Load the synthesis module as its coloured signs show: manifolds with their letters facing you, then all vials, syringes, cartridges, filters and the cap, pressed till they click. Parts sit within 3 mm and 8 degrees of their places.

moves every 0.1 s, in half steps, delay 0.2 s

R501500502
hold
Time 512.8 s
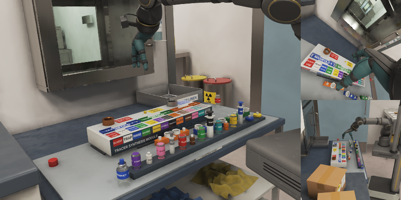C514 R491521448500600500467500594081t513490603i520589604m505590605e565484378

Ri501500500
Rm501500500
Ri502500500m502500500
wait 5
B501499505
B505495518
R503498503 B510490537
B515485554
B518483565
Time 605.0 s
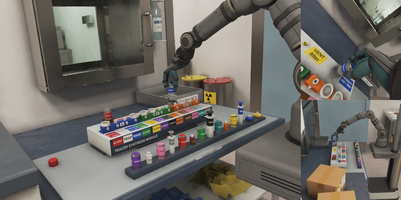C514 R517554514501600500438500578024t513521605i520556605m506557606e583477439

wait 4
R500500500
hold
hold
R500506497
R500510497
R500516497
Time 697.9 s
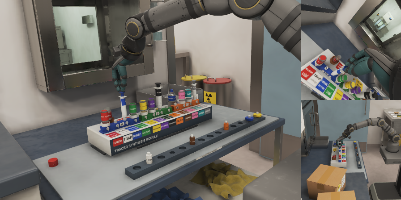C514 R474540460500600500438500579003t513532605i520547605m505547605e555483395

R501530502499500498500
R500530500m500502502
R500530500
hold
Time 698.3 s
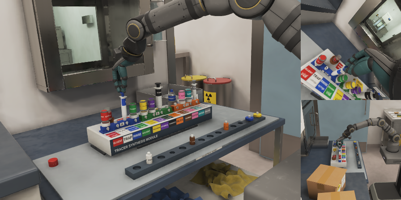C514 R474540460499600501438499579002t513532605i520547605m505546604e554483395

Rm501502503
Rm501503503
R501526502
R500510500t499500500
R502496499t499497500i500503500m500507504
R505488488t499490500i500509500m500514504
R513484471t499485499i500512500m500520502
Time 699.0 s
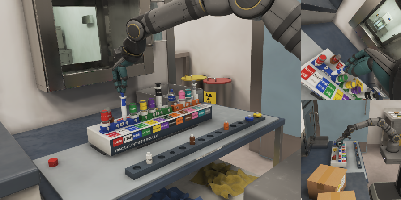C514 R474540460500600500438500579003t513532604i520547605m506546604e554483395

R522486442t500490500m500518501
R533494418t501496500m500504498
R542514400m500496498
R545536395m500494499
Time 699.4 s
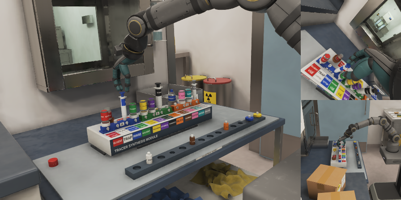C514 R476538454500600500438500579030t512519604i520559605m505565607e557480391

R544560399
R540578407
R537588413
R535592414
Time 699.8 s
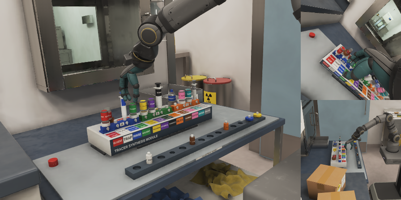C514 R483545436500600500438500579028t513519604i520559605m505560606e564471380

R535592414
R533588418
R529574432
R523556450
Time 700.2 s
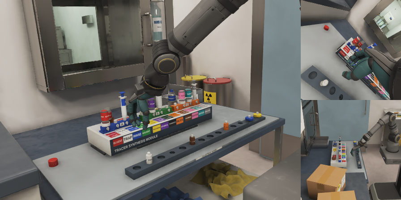C514 R490561421500600500438500579027t513519604i520559605m505559606e565469374

R514534473
R507520489
hold
hold
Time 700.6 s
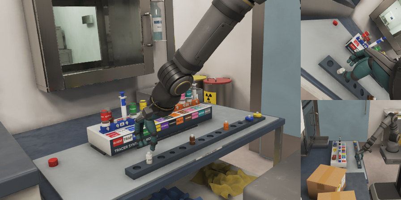C514 R493570413500600500438500579027t513519604i520559605m505559606e563469368

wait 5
R500500503
hold
hold
hold
R501516502
R501532502
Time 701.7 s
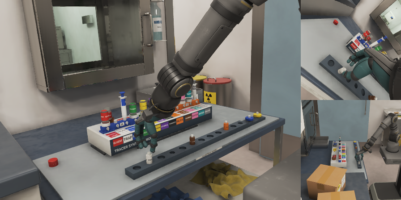C514 R493571413500600500438500579027t513519604i520559605m505559606e562470368

R501544502
R501540502t500502500i500497500m500496500
R501526502t500504500i500495500m500494500
R500514500t500504500i500495500m500494500
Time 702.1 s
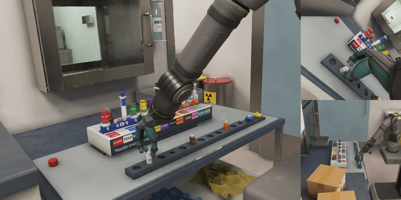C514 R493575413500600500438500579027t513519604i520559605m505559606e558472366

Rt500504500i499495500m500494500
Rt500504500i499495500m500494500
Rt500504500i500495500m500494499
Rt499504500i500495500m500494499
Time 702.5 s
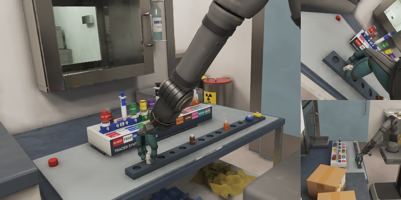C514 R493579413500600500438500579017t513523604i520554605m505553606e555474364

Rt499499500i500495500m500499499
Ri500494500
Ri500494500
Rt500507498i499498499m500497499
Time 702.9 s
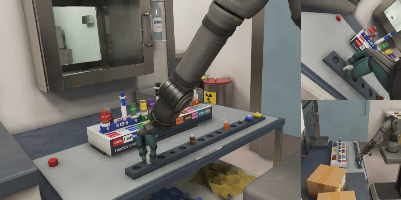C514 R493579413500600500438500579011t513525605i520548606m506549606e555474364

Rt501517495i498495497m499493497
Rt501514496i499496498
Rt501503499i500498499m500498499
Rt500497501i501500501m501501500
